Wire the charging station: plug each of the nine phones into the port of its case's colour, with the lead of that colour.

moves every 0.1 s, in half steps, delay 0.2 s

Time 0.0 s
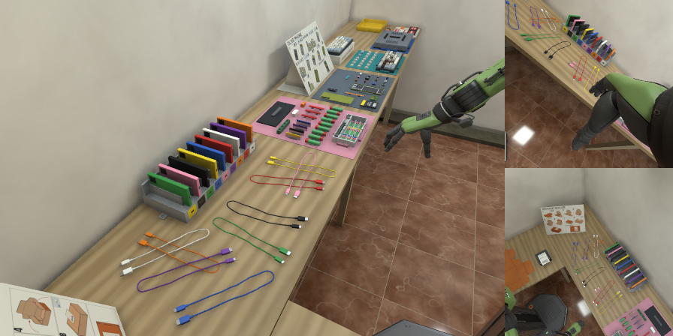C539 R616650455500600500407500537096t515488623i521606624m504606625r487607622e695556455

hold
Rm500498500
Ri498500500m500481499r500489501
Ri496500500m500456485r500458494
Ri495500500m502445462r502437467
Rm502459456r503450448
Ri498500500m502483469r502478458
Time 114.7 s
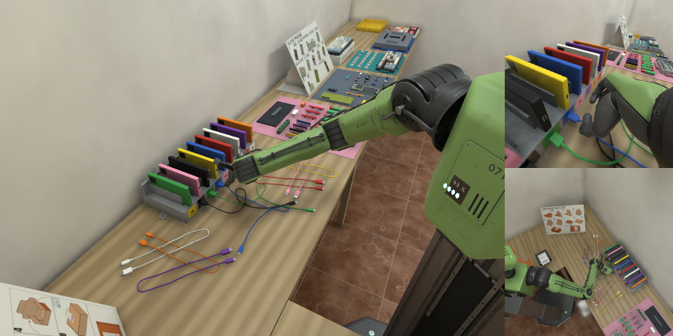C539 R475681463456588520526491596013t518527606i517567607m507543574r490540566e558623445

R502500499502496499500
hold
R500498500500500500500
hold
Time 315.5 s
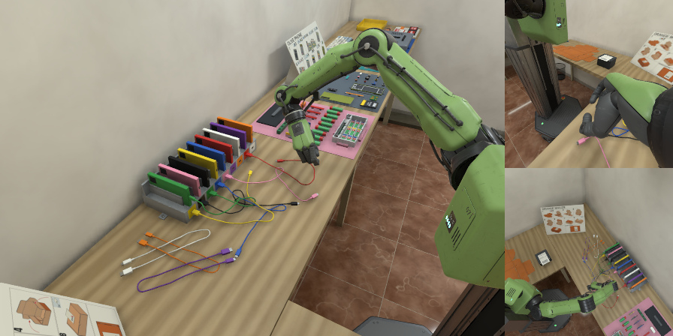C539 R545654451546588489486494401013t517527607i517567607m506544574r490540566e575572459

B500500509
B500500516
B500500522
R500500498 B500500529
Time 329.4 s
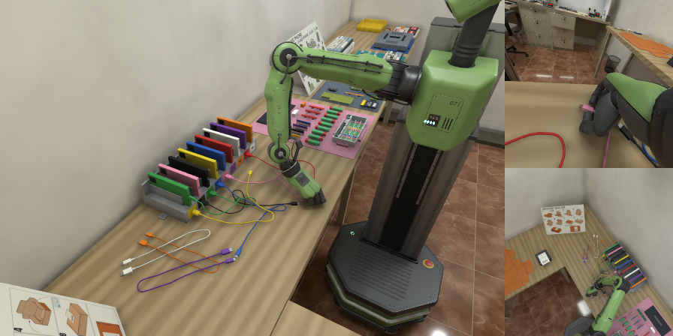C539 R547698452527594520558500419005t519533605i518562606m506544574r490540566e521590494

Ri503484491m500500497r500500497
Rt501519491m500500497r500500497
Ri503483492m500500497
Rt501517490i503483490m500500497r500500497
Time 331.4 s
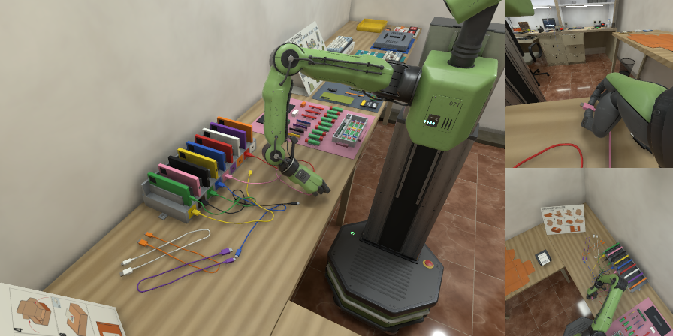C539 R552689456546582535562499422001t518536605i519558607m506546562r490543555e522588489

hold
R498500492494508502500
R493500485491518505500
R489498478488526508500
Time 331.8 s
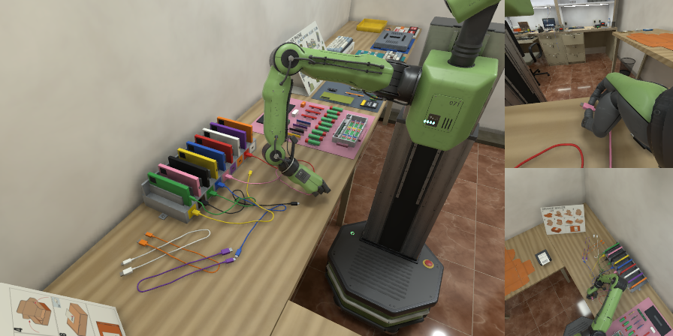C539 R552689456546582534561499420001t518536605i519558607m506546562r490543556e522588490

R488498474486532508500
R487496471485536507500
R486494469487536506500
R486494467489536505500
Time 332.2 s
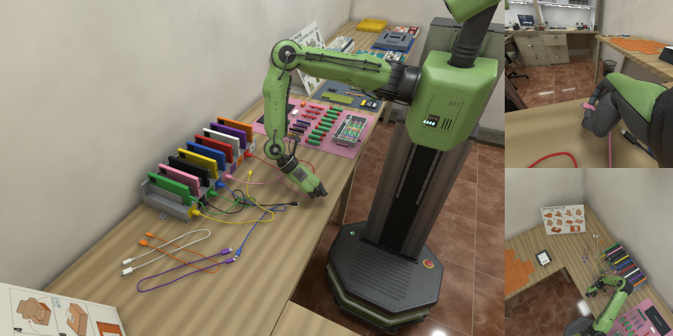C539 R549689450547587516542493410001t518536605i519558607m506546562r490543556e522591503

R486494467489536504500
R482494468490538503500
R481494470494538502500
R479496473500538500500
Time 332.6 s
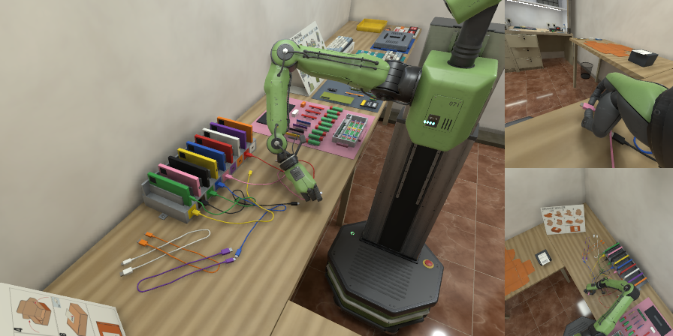C539 R546688442547588497518487402001t518536605i519558607m506546562r490543556e523596514

R480500475502538499500
R480502475504538501500
R480502477504538501500
R483502478503538503500
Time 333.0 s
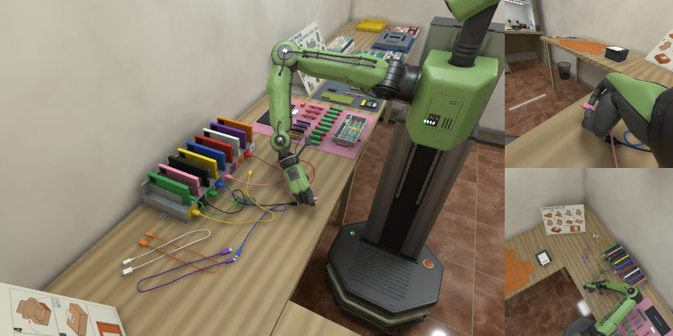C539 R541687436544589484488489401001t518536605i519558607m506546562r490543556e524599519

R483500480501538504500
R485500484501536504500
R485498486501532504500
R488496489501528504500
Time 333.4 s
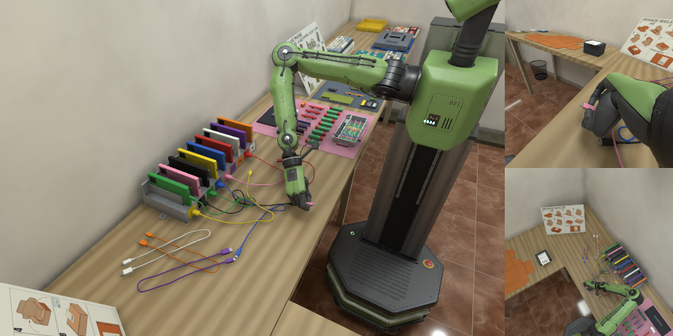C539 R538688432537590476465490407001t518536605i519558607m506546562r490543556e525601522

R490496495499522502500
R495498497499512502500
R498498501
hold
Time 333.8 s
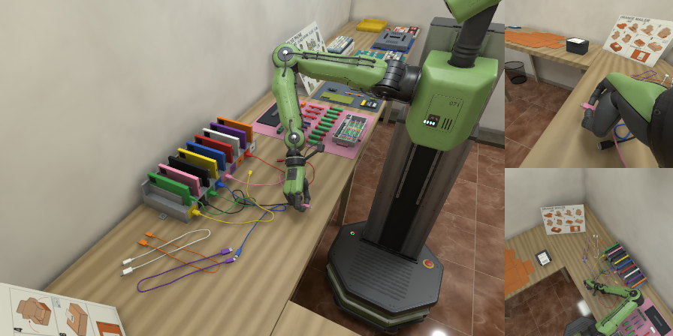C539 R535687430531590470451489413001t518536605i519558607m506546562r490543556e526602524

hold
hold
hold
R500490500e499488496
R500474500e499472496
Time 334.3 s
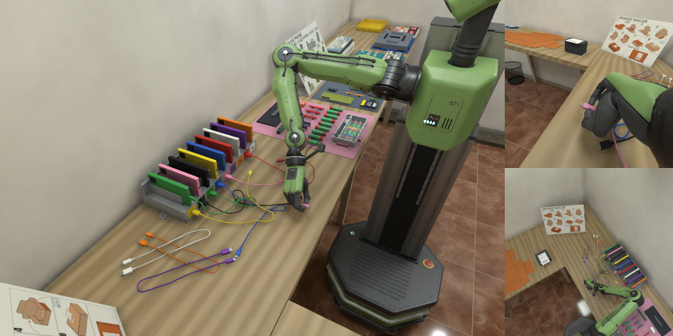C539 R535687430531590471451488413001t518536605i519558607m506546562r490543556e526602524

R502456499e499456496
R502448499500500500500e499450498
R501448502e499450498
R499456502e501456502
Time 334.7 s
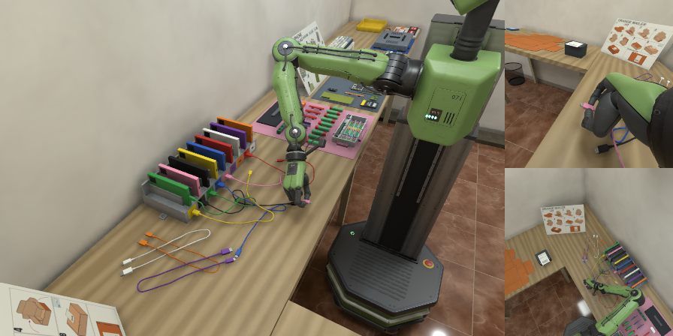C539 R535679430531590471451489413001t518536605i519558607m506546562r490543556e526594523

R501470502e501470502
R501488502
hold
hold
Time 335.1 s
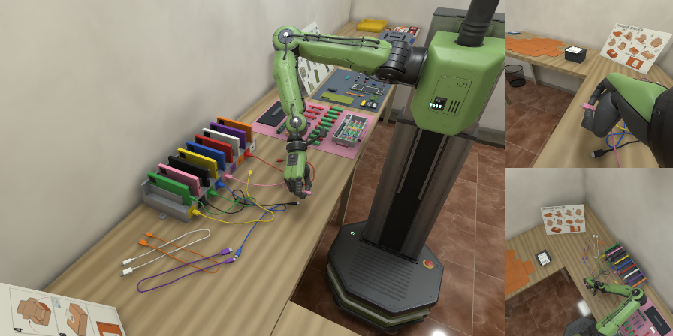C539 R535673430531590471451489413001t518536605i519558607m506546562r490543556e526588524

hold
hold
B500500503
B500500515
B500500530
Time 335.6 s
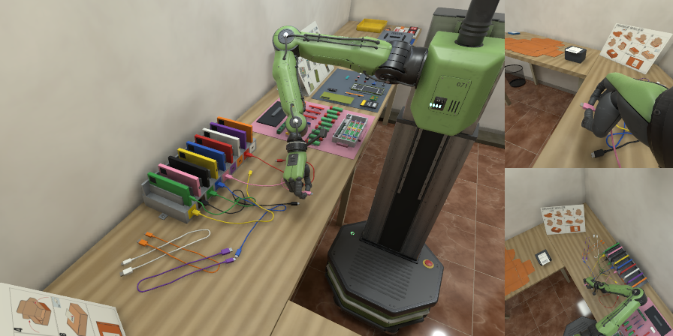C539 R535673430531590471451489413001t518536605i519558607m506546562r490543556e526588523

R501498498 B500500539
B500500533
B500500517
R500500502
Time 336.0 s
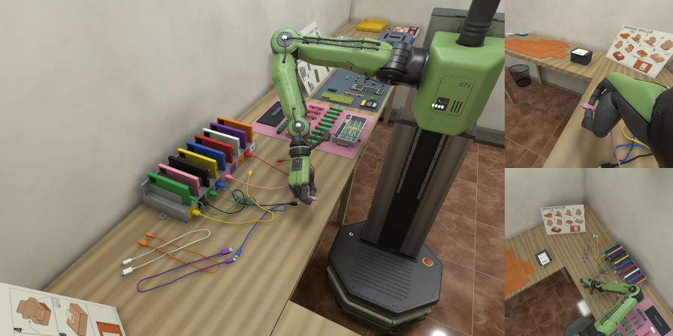C539 R541673420534590474460489409001t518536605i519558607m506546562r490543556e522588512

hold
hold
Rt502508496
hold
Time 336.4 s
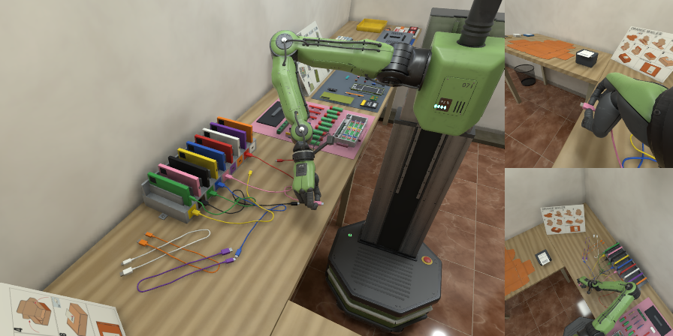C539 R541673419534590474460489409001t518536605i519558607m506546562r490543556e522588511

R500500500
hold
hold
R500500500500498500500
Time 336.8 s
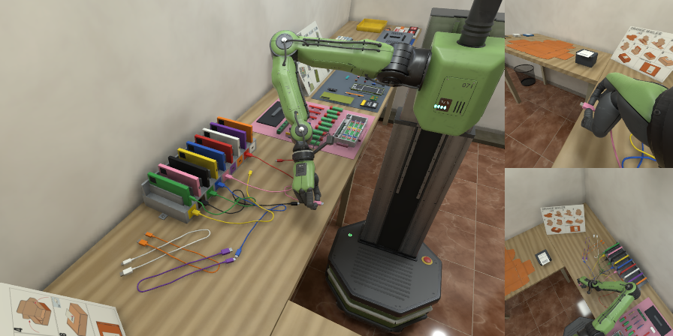C539 R541673419534590474460489409001t519536605i519558607m506546562r490543556e522588511

R500502502500490498500
R502506508499480496500
R503506514497470496500
R502506518497464496500
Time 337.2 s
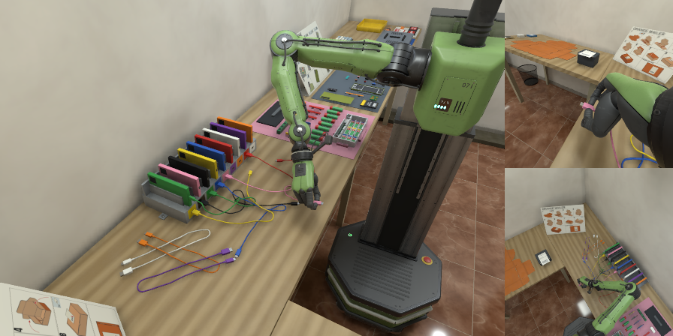C539 R541673420537590476466489407001t519536605i519558607m506546562r490543556e522588511

R500504522497462495500
R499502525495462495500
R500500529493462497500
R500500533492462500500
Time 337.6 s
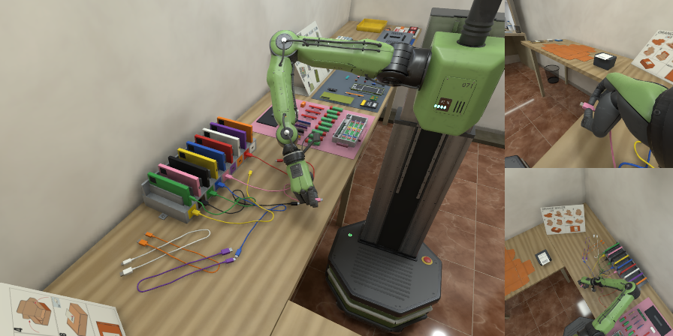C539 R542674425545588484491487401001t519536605i519558607m506546562r490543556e522588510

R503502534492462502500
R501502535491464504500
R501504535489464504500
R499504537489464504500
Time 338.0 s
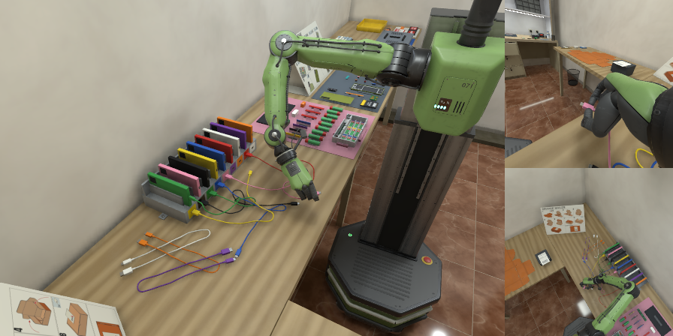C539 R542675432547588491518480404001t519536605i519558607m506546562r490543556e522587509

R495504536487464507500
R487502535487464509500
R478502535489464508500
R474500534490464510500
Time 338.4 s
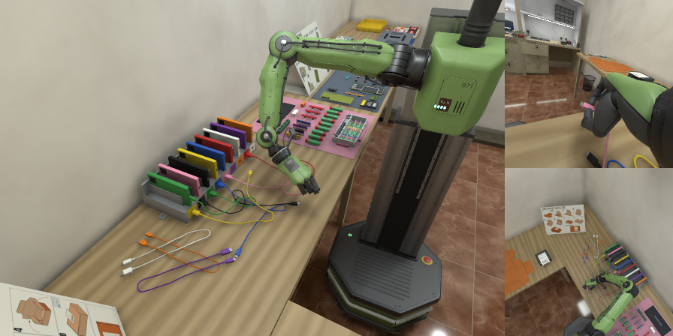C539 R540676440545589494543473414001t519536605i519558607m506546562r490543556e521586506

R470500533488464511500
R468498535487464509500
R466498535487466507500
R464498536485466507500t502509496i501492497m500499501
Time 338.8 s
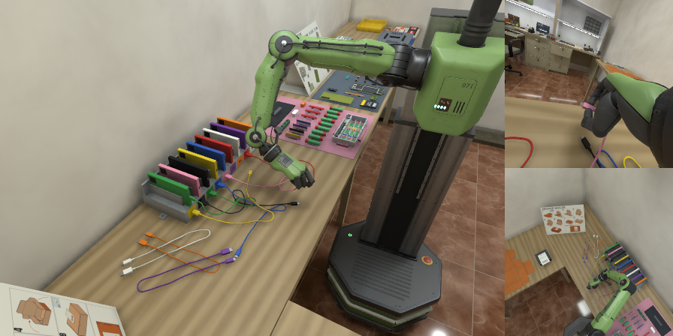C539 R534676447540592497565470430001t519536605i519558607m506546562r490543556e520584501

R462498532484466509500t502508496i501493497
R460498526482468510500t501509496
R458496517480470512500t501511495i502490495
R455496509478474515500t501508496i501493496m500500499
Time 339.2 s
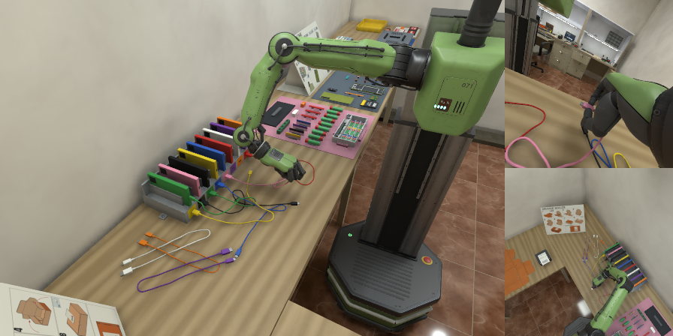C539 R526675453535594495581467452000t520536605i519558607m506545563r490543556e520584495

R454496503477476519500
R453496501475476519500
R453496499475476519500i501493497
R453496499475478519500
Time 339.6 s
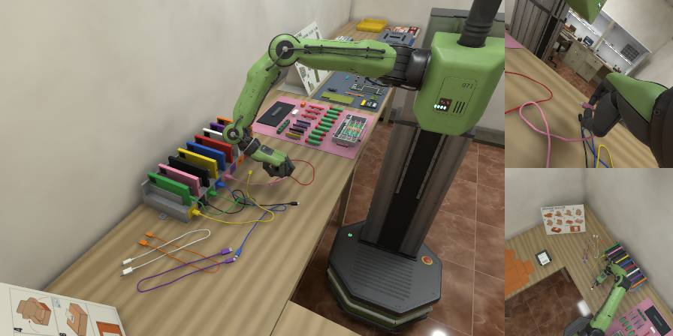C539 R516675454526595484592471473000t520536606i518558607m506545562r490543556e520584492

R454496497475480519500
R458496496476480521500
R464498493476480521500
R469498490473480520500
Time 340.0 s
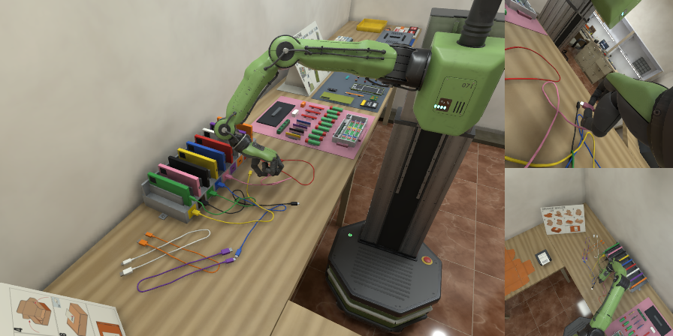C539 R506674453516594470598481492000t520536606i518558607m506545562r490543556e519584490

R471496487473480520500
R473496487474480522500
R474496485474482522500
R474496485474482522500
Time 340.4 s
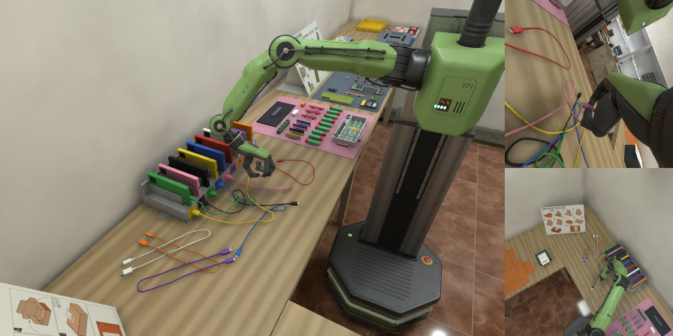C539 R500673450508589455600495509000t520536606i518558607m506545562r490543556e519583490

R475496487474482522500
R475498487474482524500
R474498485476482523500
R474496485476482525500
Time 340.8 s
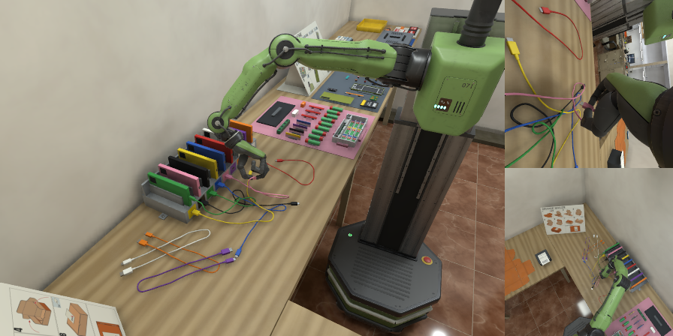C539 R494672447502579439597513521000t520536606i518558607m506545562r490543556e520583492

R477496486478482525500
R479496488480482522500
R484496491486486519500
R486498493489490515500
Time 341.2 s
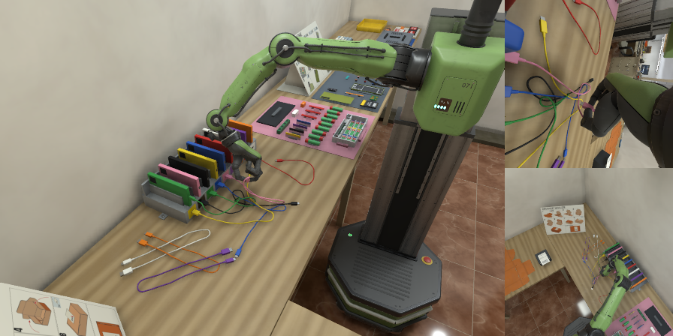C539 R489671444499569427590533530000t520536606i518558607m506545562r490543556e520583493

R493498497493494507500t499508496m500500501
R498500498
hold
hold
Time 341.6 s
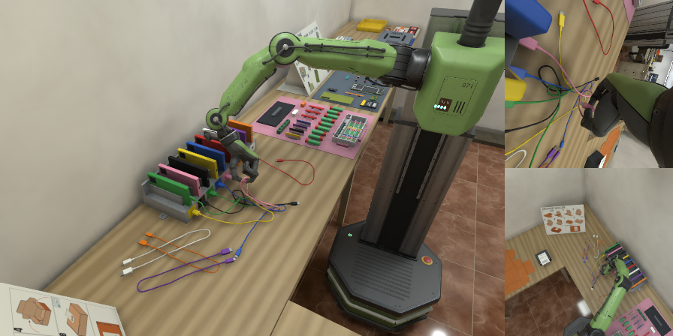C539 R487670443498564424585541532000t519536606i518558607m506545563r490543556e520583493

hold
R490500492494500509500
R478500484487502519500
R471502477483504526500
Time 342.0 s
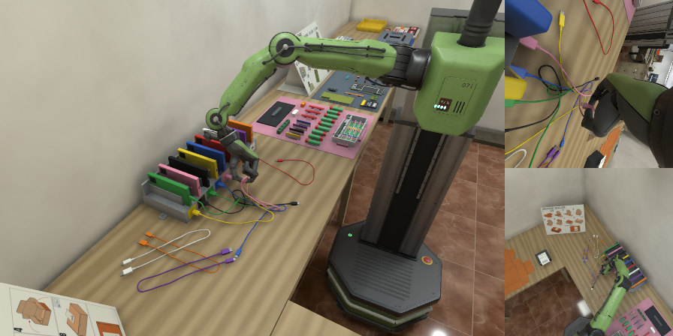C539 R486670441495562422584545531000t519536606i518558607m506545563r490543556e520583493

R467502476482506530500
R465502478482508532500
R465504480482512532500
R468506484482514532500
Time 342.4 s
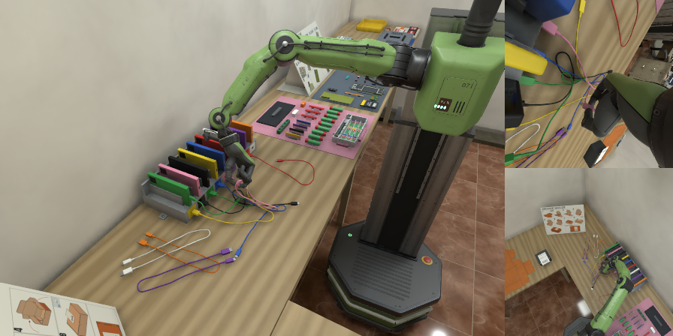C539 R479670437480549415573565520000t519536606i518558607m506545563r490543556e520583498

R471506487482516530500t501509495i502492495
R474506491484518530500t501511494i502490494
R476508493486520529500t501508496i501493496m500500499
R478510494490520531500
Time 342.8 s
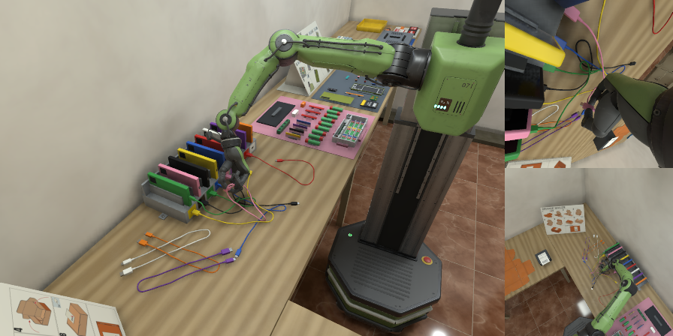C539 R473671434463534414561579505000t519536606i519558607m506545563r490543556e521586506

R483510495496522529500t501509495i502492496
R489510494502524528500t501508496
R493508495506524527500i501493497
R496504499507524527500t500508496i501492497
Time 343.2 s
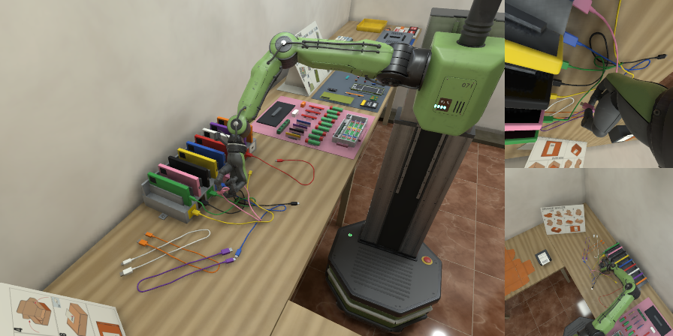C539 R468672433444521420542590494000t519536606i519558607m506545562r490543556e522589511

R499500504509522527500
R500498508512518528500
R498498513513512526500
R496500513514504520500
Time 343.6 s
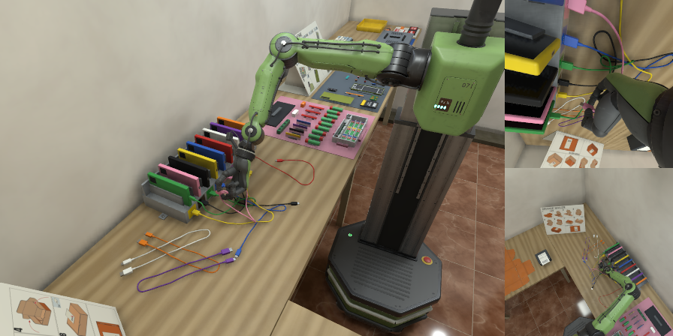C539 R467672434429513430523597495000t519536606i519558607m506545562r490543556e522589511

R496502509513498516500
R497502507510498508500
R498502502
hold
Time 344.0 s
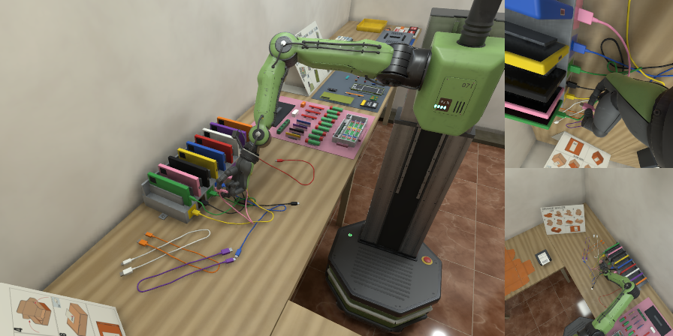C539 R466672436427511432512599504000t519536606i519558607m506545562r490543556e522588509

R500498500500500500500
hold
hold
R485502499504496497500
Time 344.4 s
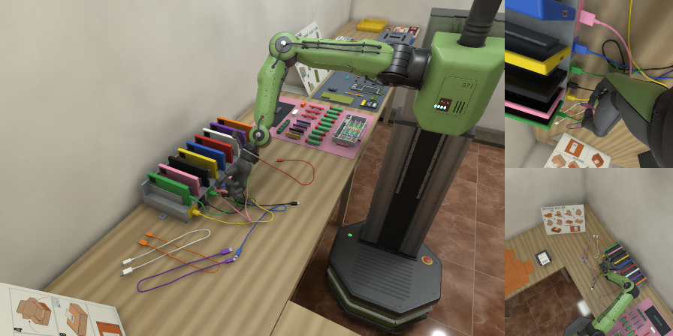C539 R466672436427511432511599504000t519536606i519558607m506545562r490543556e522588509

R471504500509492494500
R461502498511490492500
R461502500510492490500
R466500503509496492500
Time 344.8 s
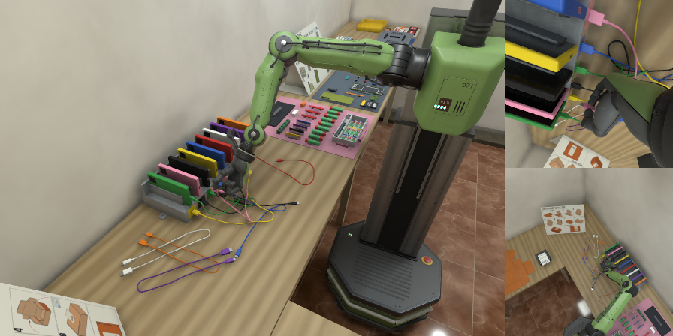C539 R461673436431517430515599509000t519536606i519558607m506545562r490543556e521585504

R475500505507498496500
R483500506506500499500
R487500505
R491500504
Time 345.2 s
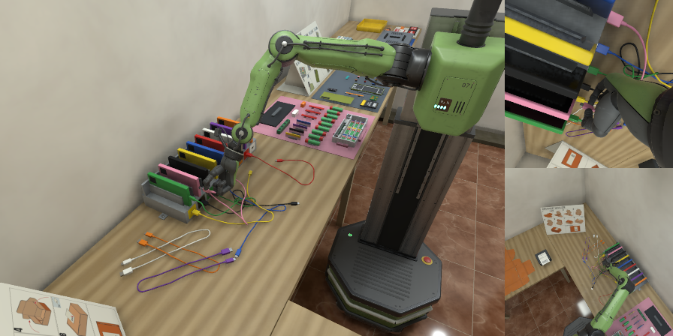C539 R456674437433523429518597515000t519536606i519558607m506545562r490543556e520583498

R495500505
R497500505500502498500
R497498505497502496500
R497498505
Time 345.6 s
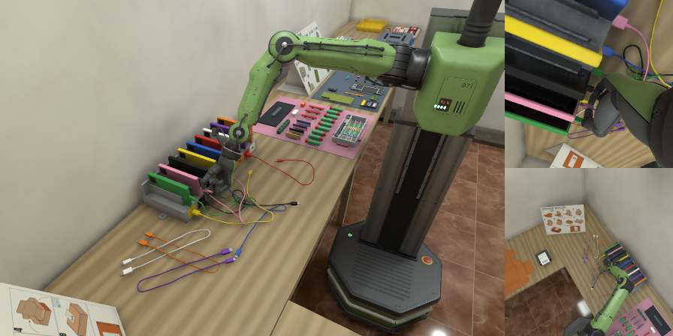C539 R454674438433524430519597515000t518536606i519558608m506545562r490543556e520584498

R499498504499500496500
R498500502500500498500
Rt501509495i501491495m500500501
hold
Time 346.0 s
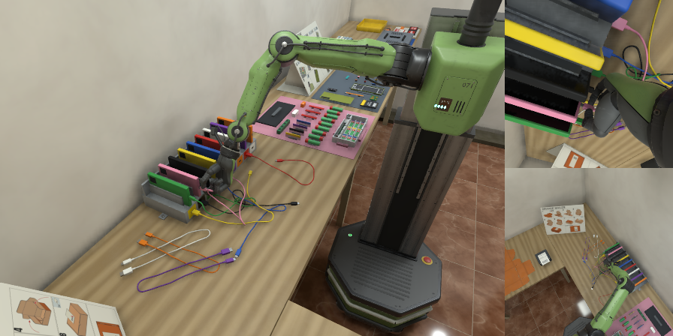C539 R454674439433524430521597514000t518536606i519558608m506545562r490543556e520583498

Rt501508496i501492496
hold
Rt502509495i502491495
Rt502513493i502488493
Rt503517490i503484490
